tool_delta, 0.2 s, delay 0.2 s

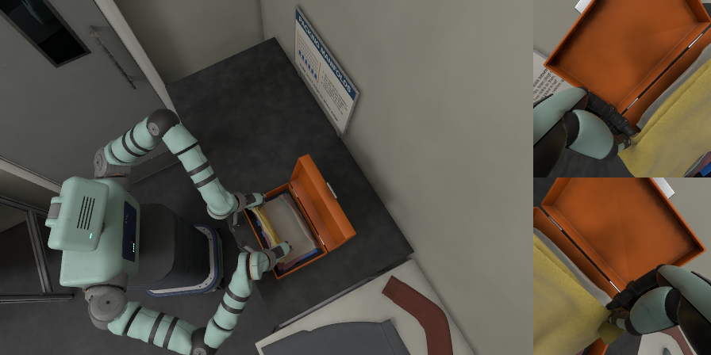R -28 1129 130, 4 100 2, 88 -5 47, 0, tips 12 37 104, 19 47 106, 4 45 106. L -112 1129 289, 4 100 2, -88 4 -47, 0, tips 8 -40 101, 17 -44 104, 3 -53 104. Base. Camera 1319, -7 94 33, 100 7 0

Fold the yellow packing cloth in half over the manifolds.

R500501506500500500500t502510496i498490496m500495497 L499500507499501500500t508482490i499515492m501507497 B500500500
